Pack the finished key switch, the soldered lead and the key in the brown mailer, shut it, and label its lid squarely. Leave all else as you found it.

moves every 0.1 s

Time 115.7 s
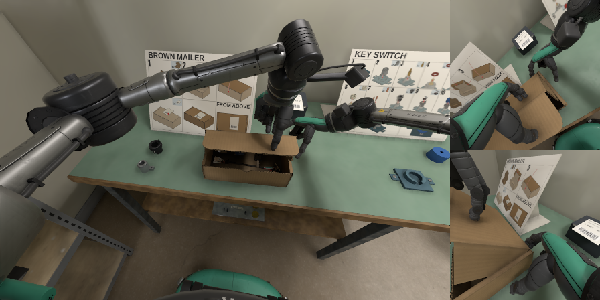C550 R548611348450582471450500586086t515496625i523597625m506597625r490541566l478539560e604536270 L525580330491596472487471405070t515496624i524411625m507410625r490459566l479461559e444543309 E509543

Ri501499500 L500507499511500498500t501500500
L500511499518500497500
L500514500521500497500
Ri500499500 L500515501519500497500
L500516505514500498500t501497501
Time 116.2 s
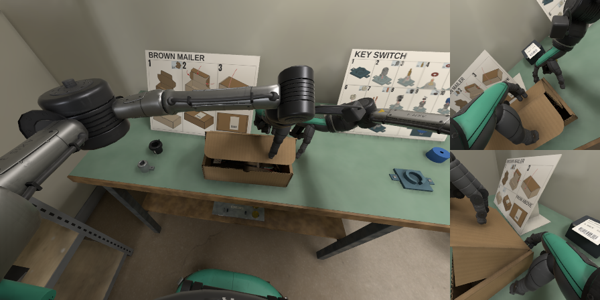C550 R548611348450582471450500587086t515496625i524598625m506597625r490541566l478539560e604536270 L526586331495600500486500401073t515499624i524411625m507410625r490459566l479461559e440545309 E509543

Ri500498500 L501516509508500499500t501496501
L502516512t501494501
L501516512t501492501
L501515511502499499500t501491501
Ri501498501 L500516506506499499500t501490501e499504499
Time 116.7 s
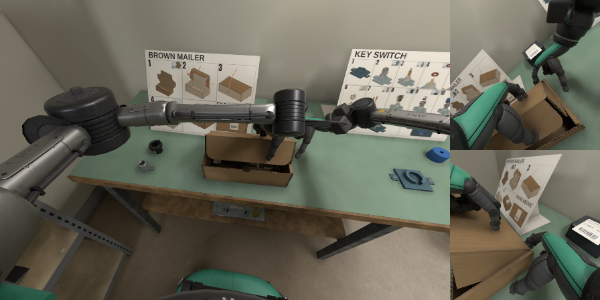C550 R548611348450582471450500587086t515496625i523597625m506597625r490541566l478539560e604536270 L526593336496600506487505401074t514500624i524411625m507410625r490459566l479461559e440548308 E509543

L500517499513500498500t502490501e498505499
L499516492516500498500t501493501i500502500e498507498
L498515488511500498500t501492501i500506501m500504500r500500499e499508498
Ri500497500 L498511488r500500497l500500498
Lt500494500
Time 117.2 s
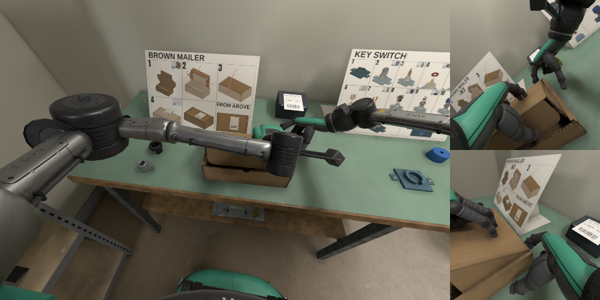C550 R548611348450582471450500586085t515496625i524595626m506597625r490541566l478539560e604536270 L526600332498597523487522403073t515496625i524409625m507408625r490459564l479461558e439551307 E509543

L499504496500500500500m499507500r500500497l500500498
Ri500501500 Li499508500r500500499
hold
L500502498496500500500
Ri500501500 L499502497491500500500
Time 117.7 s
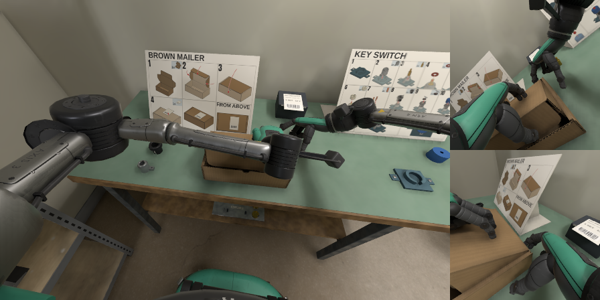C550 R548611348450582471450500586085t515496625i524596625m506597625r490541566l478539560e604536270 L526600332499598521487521403073t515497624i523410625m506408625r490459563l479461557e439551307 E509543

L499502496486500500500
L499503495483500500500
L498504495482500501500i500506500m501508499
L498504496483500501500t501493500r500500499l500500499
L499504497486500500500t500492500i500505500m500507499
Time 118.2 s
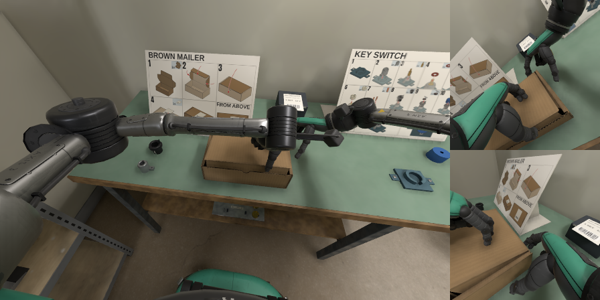C550 R548611348450582471450500586085t515496625i524597625m506597625r490541566l478539560e604536270 L525601329498600495487495401064t515492625i523414625m507413625r490460562l478460556e438552307 E509543

L500505498491500500500t500490500i500507500m500507500r500499498l500499498
L499507498494500500500t500493500i500502501m500502501r500500497l501499498
L499507498496500500500t500504500i500501500m500498501r500500499l501500500
L499507498496500501500t500511500i500495500m500493501r500501505l500501505
Li500495500m500494500l500501505
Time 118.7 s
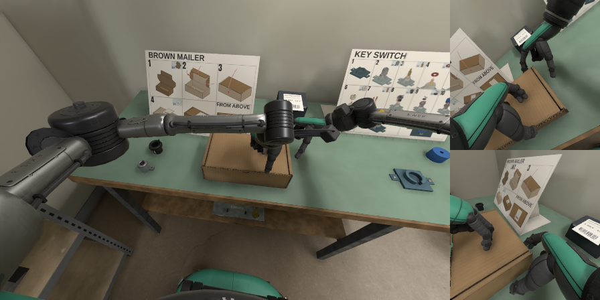C550 R548611348450582471450500586085t515496625i524597625m506597625r490541566l478539560e604536270 L525603328498599487487487402064t515492625i524413625m506414625r490460563l479461558e437554306 E509543

L500502500i500495500m500494500
Li500495500m500495500
L500500500500500500500r500500501
Lm500497500
hold
Li501499499
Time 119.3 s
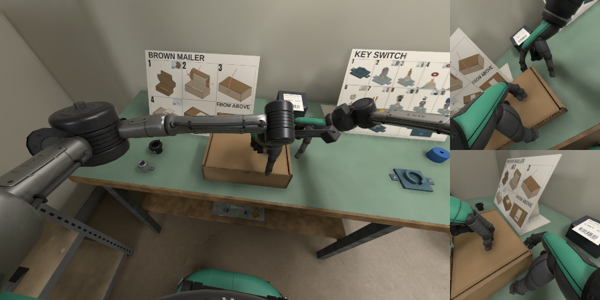C550 R548611348450582471450500586085t515496625i524597625m506597625r490541566l478539560e604536270 L525603328498599487487487402072t515496625i523409626m506409625r490460566l479461560e438554306 E509543

hold
hold
Re502507497 Li500502501m500500501
Re504515494
Re505520492
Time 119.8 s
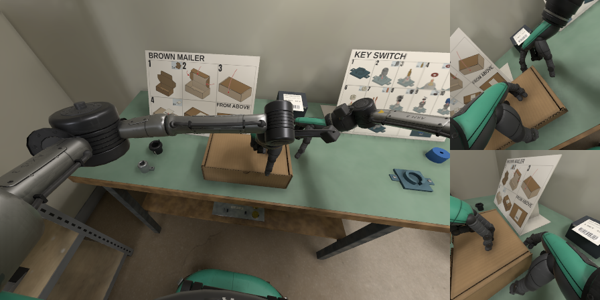C550 R548611348450582471450500586085t515496625i524597625m506597625r490541566l478539560e605539268 L525603328498599487487487402071t515496625i524410626m507410626r490460566l479461560e438554306 E509543

Re504522492 Lm499500500
R499500500e503522492
Re502522492
Re500523493
Re499523493
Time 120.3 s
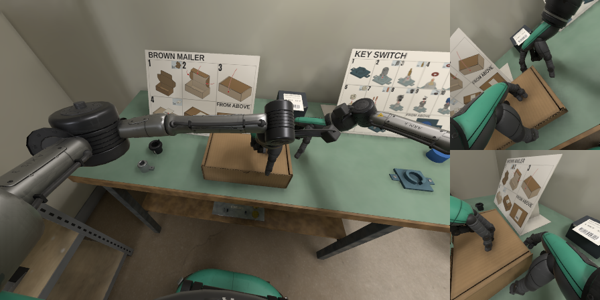C550 R548611348450582471450500586085t515496625i524597625m506597625r490541566l478539560e606550264 L525603328498599487487487402071t515496625i524410626m506410625r490460566l479461560e438554306 E509543

Re497523493 Lm500501500
Re495524494
Re494524494
Re492524495 Li499501499
R499500499e491524495
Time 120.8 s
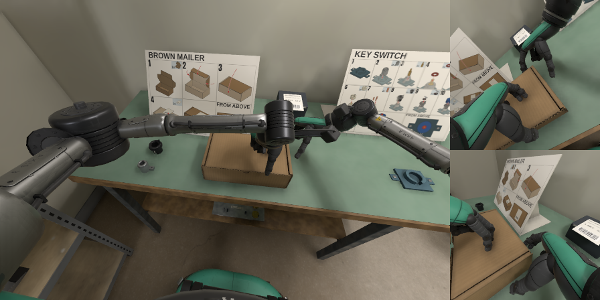C550 R548611348450582471450500587085t515496625i524597625m506597625r490541566l478539560e604562261 L525603328498599487487487402070t515496625i524411626m506410625r490460566l479461560e438554306 E509543

Re488524496
Re486525496
R499500500e483525497 Lm501500500
Re481524498 L500500500
Re479523499
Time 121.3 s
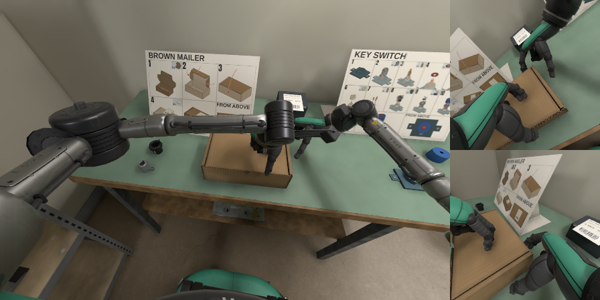C550 R548611348450582472450500587085t515496625i524597625m506597625r490541566l478539560e596575259 L525603328498599487487487402070t515496625i523411625m507411625r490460566l479461560e438554306 E509543

Re477522500
Re476521501
hold
hold
Lm500500501
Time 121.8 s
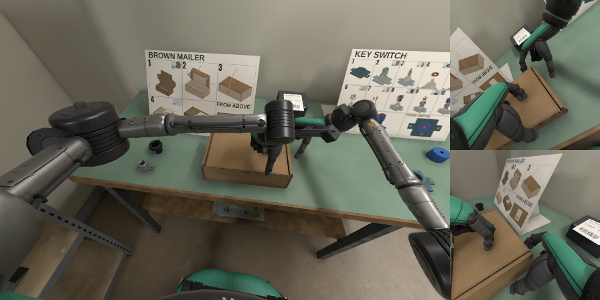C550 R548611348450582472450500587085t515496625i524597625m506597625r490541566l478539560e588582259 L525603328498599487487487402070t515496625i523411625m507411625r490460566l479461560e438554306 E509543

hold
hold
hold
Re509493500 Lm499500500
Re519484500
Re524478500
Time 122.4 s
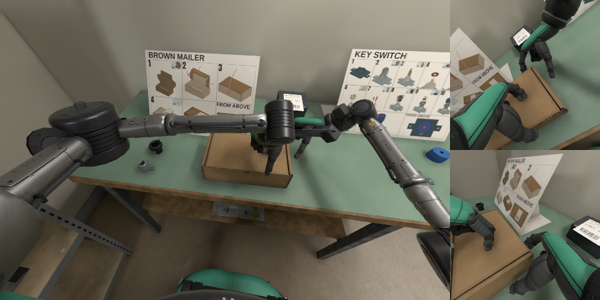C550 R548611348451582471450500586085t515496625i524597625m506597625r490541566l478539560e591579259 L525603328498599487487487402070t515496625i523411625m506411626r490460566l479461560e438554306 E509543

Re522477501
Re520477502 Lm500499500
Re517476503
Re515476503
Re513476504 Lm500499500
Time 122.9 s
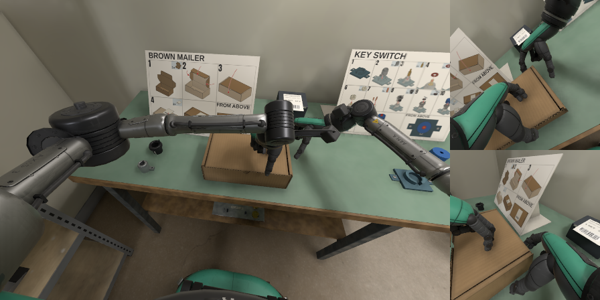C550 R548611348451582471450500586085t515496625i524597625m506597625r490541566l478539560e601567260 L525603328498599487487487402070t515496625i523411625m506411625r490460566l479461560e438554306 E509543

Re511477505
Re509476505
R501499500e507476506
Re506477506
Re504478507
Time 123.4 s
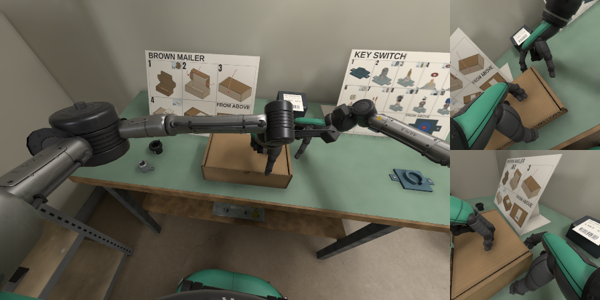C550 R548611348450582471450500586085t515496625i524597625m506597625r490541566l478539560e605555263 L525603328498599487487487402070t515496625i523411625m506411625r490460566l479461560e438554306 E509543

R500500500e502478507
Re501478507
Re500478508 Lm501500500
Re498479509
Re497479508
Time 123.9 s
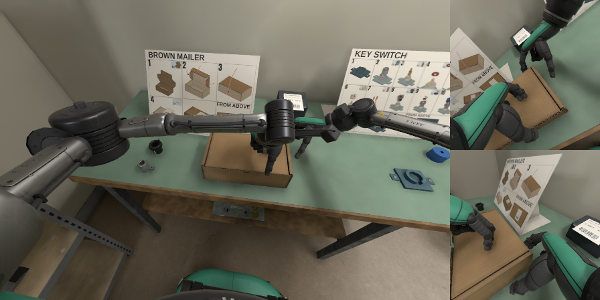C550 R548611348450582471450500586085t515496625i524597625m506597625r490541566l478539560e606544266 L525603328498599487487487402070t515496625i523411625m507411625r490460566l479461560e438554306 E509543

Re496479508
R500500500e494480509
Re493480509 Lm499500500
Ri500499500m500499500e492481509 Li501503501m499501500
R503495505504503499500t500505500i500493500m500493500 L499497501500500499500t500496500i501507501m500505500
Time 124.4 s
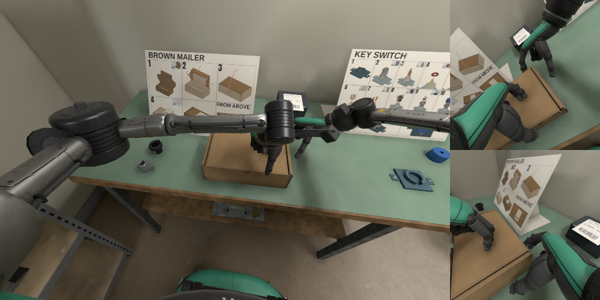C550 R548611348450582471450500587085t515496625i524597625m506597625r490541566l478539560e603534271 L525603328498599487487487402070t515496625i523412625m506411625r490460566l479461560e438554306 E509543

R505487512509508499500t500511500i500488500m500488500 L497492502500500498500i500506500m500505500
R508486517514514498500i500488500m500488500 L494489504500501496500t500496500i500504500m500505500
R508491519517518497500t500509499i500489500m500488500 L491490506500502493500t500496500i500505500m500505500
R509496521519519495500t500509500i500488500m500488500 L486493510500502491500t500496500i500505500m500505500
R510498523520519494500t500510500i500488500m500488500 L483495512500502489500t500496500i500505500m500505500
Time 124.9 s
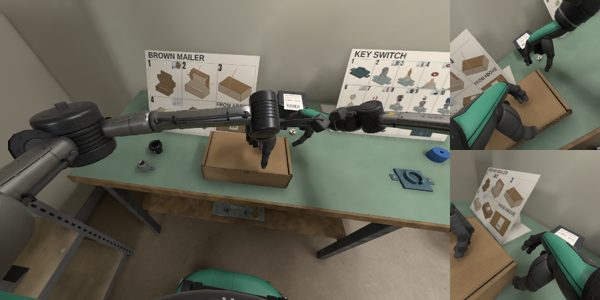C550 R552607358451587504471480594054t515510624i524579626m506579625r490541566l478539560e608531265 L522599331507599487484488402055t515490625i524421626m506419625r490460566l479461560e430554306 E509543

R510497525520520493500t500511500i500493500m500493500 L481497514500502487500t500496500i500505500m500505500
R511495526520520493500t500510500i500494500m500495500 L481497514500502487500t500496500i500505500m500505500
R510494526519520492500t500504499i499496499m500497499 L479495513500502487500t500496500i500505500m500505500
R510494524519520491500t500499500i500499500m500499500 L478493512499503487500t500496500i500506500m500505500
R508495521519520490500t500503500i500499500m500499500 L478491513499503487500t500495500i500505500m500505500e465496483
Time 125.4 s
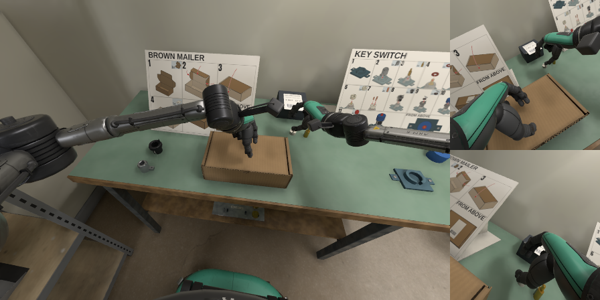C550 R559604373472584547498451587033t515521624i523569625m506570625r490541566l478539560e609538263 L512597338528595486478492403042t515484625i524429626m506426625r490460566l479461560e411556299 E509543

R506496519518520489500t501514498i499494499m500494499r500500499l501501499 L478489513499502487500t500495500i500506500m500505500
R505498519518520488500t500501500i500499500m500500501r500499500 L479489513499502487500t500495500i500506500m500505500
R505500519517519488500t500499500i500501500m500500501r500500501l501500500 L480490513499502487500t500495500i500506500m500505500
R504502520514516490500m500502501r500500501l500500501 L483491514499502488500t500495500i500506500m500505500
R503504520510512492500 L486492513499502489500t500494500i500506500m500505500
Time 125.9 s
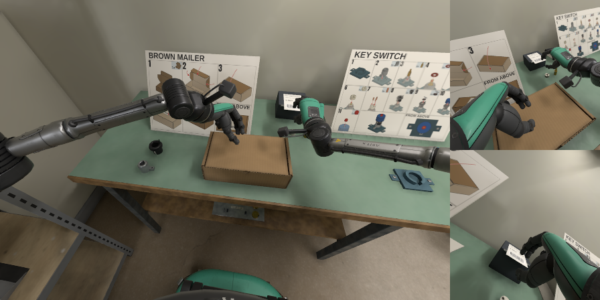C550 R564603384507569572512427568029t515524624i523569625m506569626r490540566l479539560e600547271 L503591345548586484473497404026t515477625i524438626m506434625r490460566l479461560e397554291 E509543

R502503515506507495500 L489494512498502490500t500494500i500506500m500505500
R501502507 L490494511498502491500t500494500i500506500m500505500
L493495509499502492500t500494500i500506500m500505500
L494495508500501493500t500494500i500506500m500505500
L497497505500501495500t499494500m500505500
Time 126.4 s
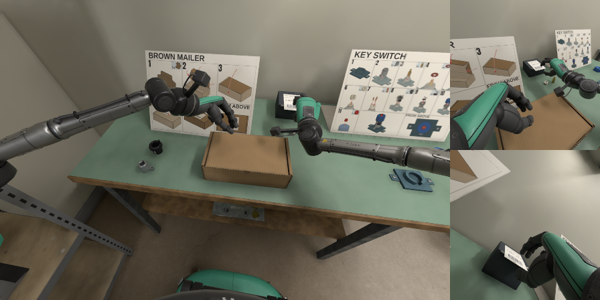C550 R564604388515564575513423563030t515524624i523569625m506569626r490540566l479539560e596551275 L499588350560578480469500405009t516468625i524447626m506442625r490460566l479461560e393554287 E509543

L498499502t499494500m500505500
Lt500494500m500505500
Lt500494500m500505500
Lt500494500
Lt501491497i499504498m500504498r500500499
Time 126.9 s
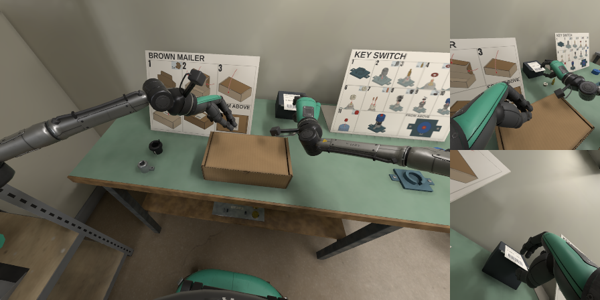C550 R564604388515564575513423563030t515524624i523569625m506569626r490540566l479539560e596551275 L498588350561577480469500405000t515460625i524449626m506449626r490460566l479461560e393554287 E509543

Lt502484493i498508496m499507496r500500498l500500498
L500499499t501485494i498507497r500500497l501500497
Lt501487495r500500497
Lt500497499i499501499m500502499r500500497l501499497
Lt500498499i499501499r500500497
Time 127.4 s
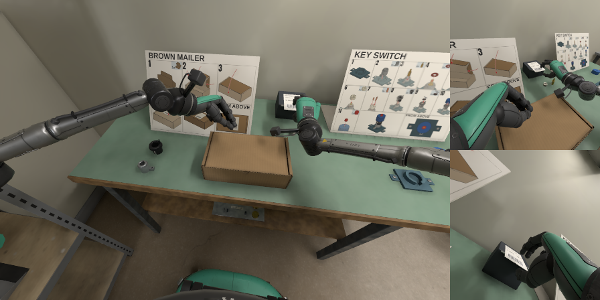C550 R564604388515564575513423563030t515524624i523569625m506569626r490540566l479539560e596551275 L498588350561577480469500405000t515457624i524450625m506450625r490460563l479460556e393554287 E509543

Li499501500m500501500r500500497l500500498
R501501502 Lr500499498l500500498
R502506508 Lt501497499l500500499
R503511514
R504510517 Ll500500501
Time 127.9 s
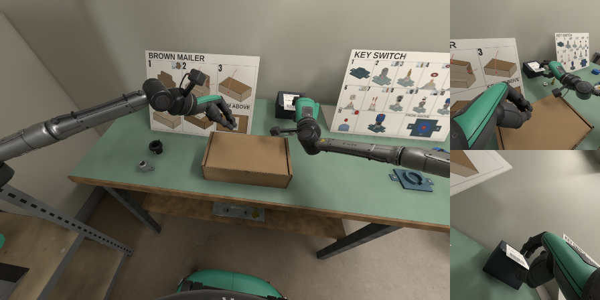C550 R565606391515564575513423563030t515524624i523569625m506569626r490540566l479539560e593552276 L498588350561577480469500405000t515458624i524450626m506450625r490459560l479460554e393554287 E509543

R503506515 Lt500496499m500502499r500499501
R502502508
hold
hold
hold
R500500500t500503500i500497500m500495499
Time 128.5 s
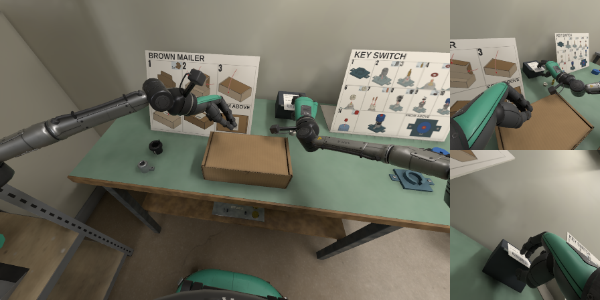C550 R566608395515564575513423563030t515524624i523569625m506569626r490540566l479539560e590554278 L498588350561577480469500405000t515458624i524450626m506450625r490459561l479460555e393554287 E509543

Rt500505500i500496500
Ri500496500m500495500
Rt500504500i500496500m500496500
Rt500503500i500496500m500496500
Rt500503500i500496500m500495500
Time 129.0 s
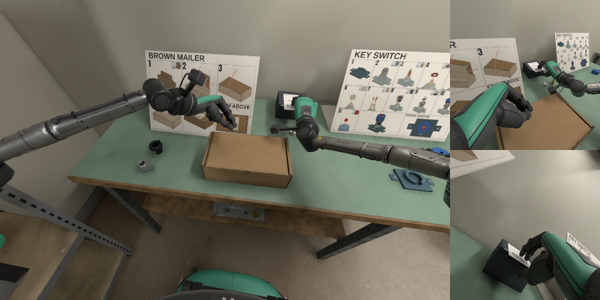C550 R566608395515564575513423563017t515530624i524563625m506562625r490540566l479539560e590554278 L498588350561577480469500405000t515458624i524450626m506450625r490459561l479460555e393554287 E509543

Rt500503500i500496500m500496500
Rt500504500i500496500m500495500
Rt500504500i500495500m500495500
Rt500504500i500495500m500495500
Rt500504500i500495500m500501500
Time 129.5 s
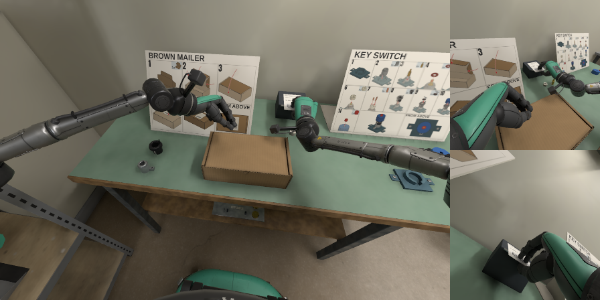C550 R566608395515564575513423563007t515534624i524556625m506556626r490540566l479539560e590554278 L498588350561577480469500405000t515458624i524450626m506450625r490459561l479460555e393554287 E509543

Rt500505500i500495500
Rt500506500m500501499
Rt500503499i499498499m500497499
R500500501t500507497i499496498m500495499r500500498l500500498
Rt500508497m500495499r500500497
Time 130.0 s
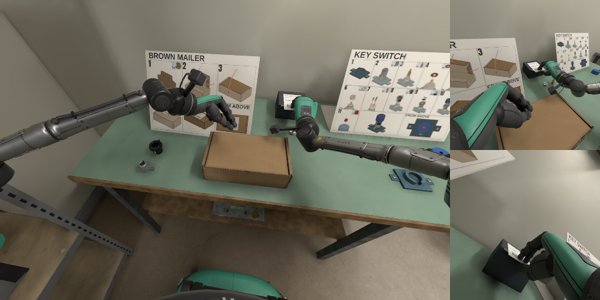C550 R566608395515564575513423563004t515535625i524554626m506555625r490540566l479539560e590554278 L498588350561577480469500405000t515458624i524450626m506450625r490459561l479460555e393554287 E509543

Rl501500497
Rr500500497
Rr500500497l501500498
Rt500508497i499496498m500496498l500500498
R500502501499499500500t501509497i499495498r500500497l500500498
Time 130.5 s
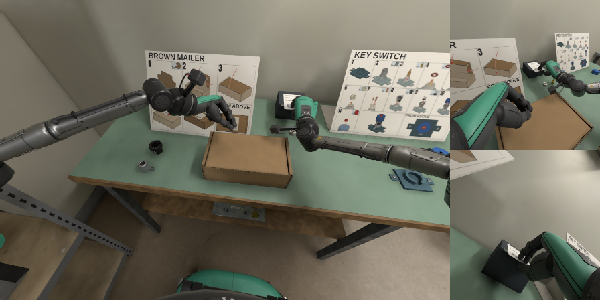C550 R566608395515564576513423562002t515537624i524554625m506555625r490540561l479539556e590554278 L498588350561577480469500405000t515458624i524450626m506450625r490459561l479460555e393554287 E509543

Rl500500498
hold
R499501501m499495498r500501497l500501498e499497502
R499498501e500495502
R500495502
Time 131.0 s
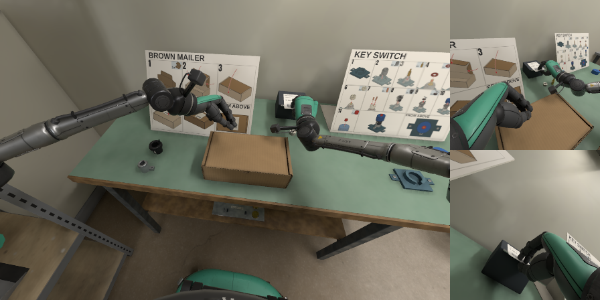C550 R566607395514564575513423563001t515538624i524553625m506554625r490541558l479540553e590553278 L499588350561577480469500405000t515458624i524450626m506450625r490459561l479460555e393554287 E509543

R500493502r500501499l500501498
R500493502500500500500
R500495502
R500498501i498495498r499501499
hold
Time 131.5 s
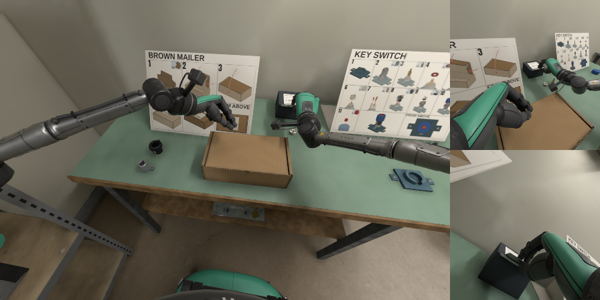C550 R566604396514564575513423563000t515540623i524552625m506553624r490542556l478541551e591552278 L498588350561577480469500405000t515458624i524450626m506450625r490459561l479460555e393554287 E509543

hold
R499493494
R498484488502500500500 L499500500
R497471482509500498500 L499499500
R495464478515500497500e516492490
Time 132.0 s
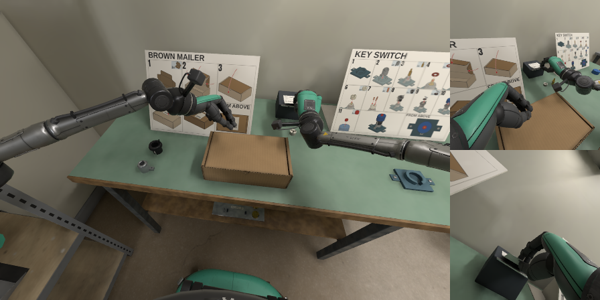C550 R565599391515561578512420559000t515540623i523552624m506552624r490542556l478541551e595550275 L498588350561577480469500405000t515458624i524450626m506450625r490459561l479460555e393554286 E509543

R487465471516500497500e514493491
R477471464514499498500e512496491
R467482457508499498500e510500491
R462489454e506501494
R459495452501499500500e502503497
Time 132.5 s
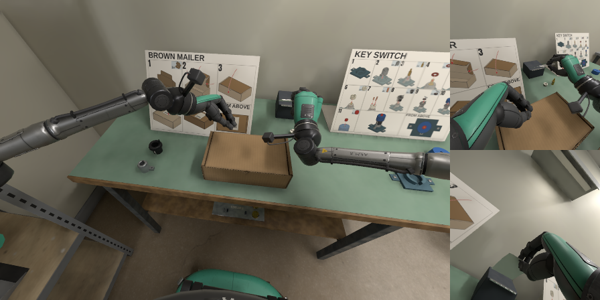C550 R553585373516545588508410544000t515540623i523552624m506552624r490542556l478541551e601548271 L498588350561577480469500405000t515458624i524450626m506450625r490459561l479460555e393554286 E509543

R458498451e499506500
R458501451500499500500t500505498i500497499r500501500e495509503
R458503451499499500500e490512505
R458505451e486514507
R459507450500499500500e482517509
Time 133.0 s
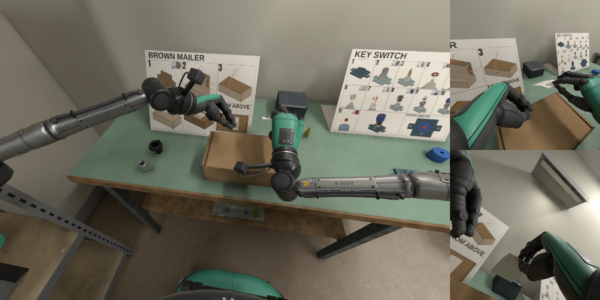C550 R532585348514545588508411544000t515540623i523551625m506552624r490543556l478541551e598552272 L498587350561577480469500405000t515458624i524450626m506450625r490459561l479460555e393554286 E509543

R462509452500498500500
R466509456e483529501
R473508465499499500500e486532495
R480506474e490528492
R489503486e494516495
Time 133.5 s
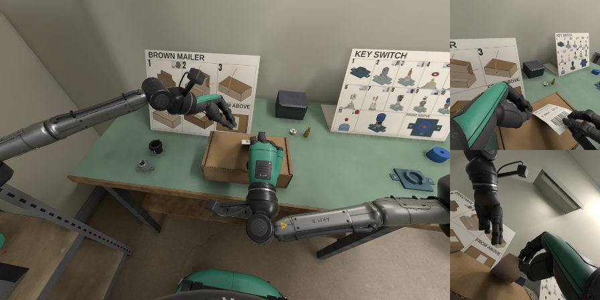C550 R516589329513546588507411545000t515540623i523551625m506552624r490543556l478541551e590565272 L498587350561577480469500405000t515458624i524450626m506450625r490459561l479460555e393554287 E509543

hold
hold
hold
R500510500e500509494
R500520499e499517489
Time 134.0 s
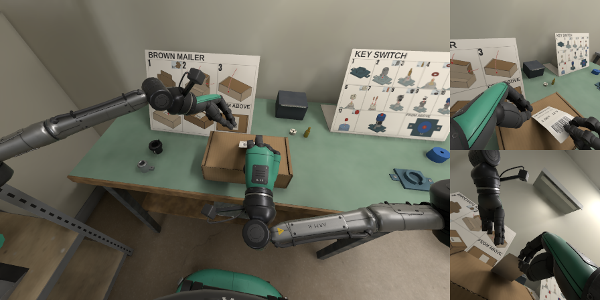C550 R515591327513546588507411545000t515540623i523551625m506552624r490543556l478541551e590568271 L498587350561577480469500405000t515458624i524450626m506450625r490459561l479460555e393554286 E509543

R500524499e497517490
R500520500
R500512500
Rt499505498
hold
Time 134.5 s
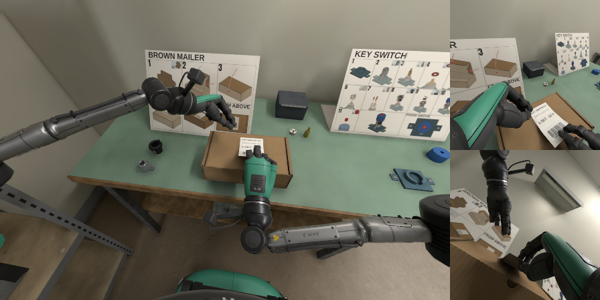C550 R515599327513545588507411545000t515540623i523551625m506552624r490543556l478541551e588573268 L498587350561577480469500405000t515458624i524450626m506450625r490459561l479460555e393554286 E509543

hold
L513504499
L527508499
R500500500 L538512498e525509517
L540513499500499500500
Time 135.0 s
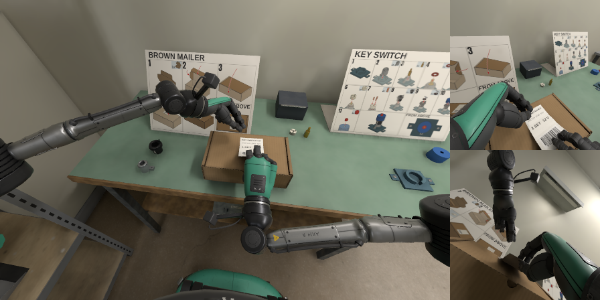C550 R515599327513546588507411545000t515540623i523551624m506552624r490543556l478541551e588573268 L507591350561577480469500405000t515458624i524450626m506450625r490459561l479460555e399557291 E509543

R500500500 L534516499
L524520498
L512521499
L504519499
L500512500
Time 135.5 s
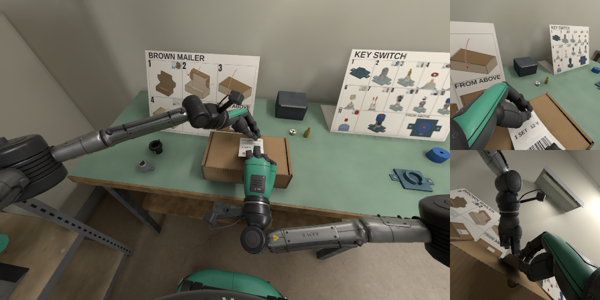C550 R515599327513546588507411545000t515540623i523551624m506552624r490543556l478541551e588573268 L518600350561577480469500405000t515458624i524450626m506450625r490459561l479460555e407563294 E509543

hold
hold
hold
L500501500
L500502500
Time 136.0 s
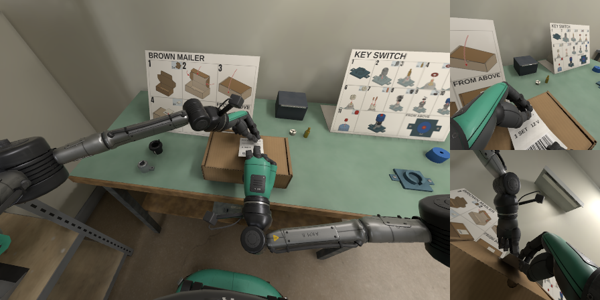C550 R515599328513546588507411545000t515540623i523551624m506552624r490543556l478541551e588573268 L518602350561577480469500405000t515458624i524450626m506450625r490459561l479460555e407563294 E509543

L500504499
L500504499
L500504500
L500504500
L500504500
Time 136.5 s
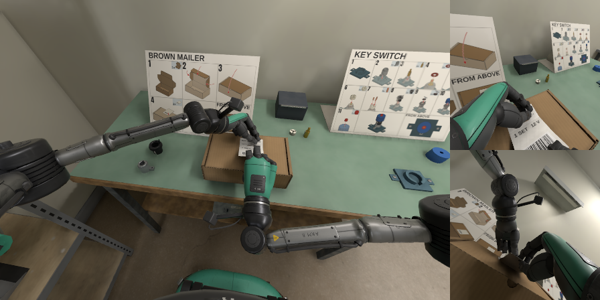C550 R515599328513546588507411545000t515540623i523551625m506552624r490543556l478541551e588573268 L518603350561576480469500405000t515458624i524450626m506450625r490459561l479460555e408564293 E509543

hold
hold
Rt500503500i500498500m500499500 L499503500
Rt499500500i500499500m500499500
Rt500499500i500501500m500501500 L499504500
